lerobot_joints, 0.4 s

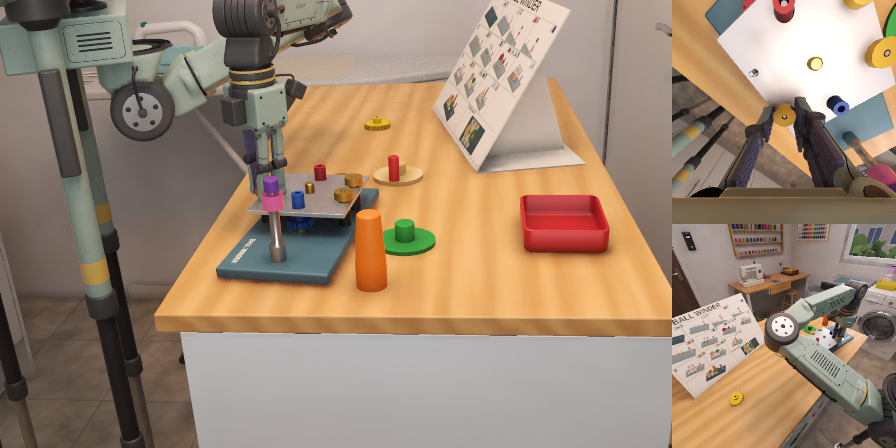R joints 0 112 71 118 62 95 -149, 386 -351 77, 0 0 -100, 44 -90 0, 26. Torso joints 592. Base. Camera 253 -1434 473, 20 90 -40, 97 -24 -6
{"j1.pos": 0.4, "j2.pos": 111.7, "j3.pos": 71.3, "j4.pos": 118.0, "j5.pos": 62.0, "j6.pos": 95.1, "j7.pos": -149.2, "grip.pos": 21, "t1.pos": 592.2, "forward.pos": 0.0, "left.pos": 0.0, "turn_left.pos": 0.0}

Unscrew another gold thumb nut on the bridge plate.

{"j1.pos": 0.5, "j2.pos": 111.8, "j3.pos": 71.4, "j4.pos": 117.8, "j5.pos": 62.0, "j6.pos": 95.1, "j7.pos": -149.1, "grip.pos": 34, "t1.pos": 592.2, "forward.pos": 0.0, "left.pos": -0.1, "turn_left.pos": 0.0}
